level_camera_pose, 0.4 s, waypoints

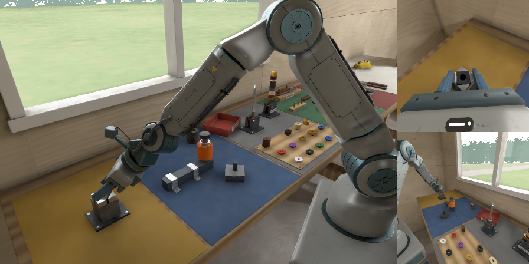R -256 440 537, -74 67 4, 7 1 100, 46. Base. Camera 1381, -1 46 89, 100 2 0
R436610384426567504507501600046 B500500500

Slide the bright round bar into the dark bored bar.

R440596394430571503505501600040
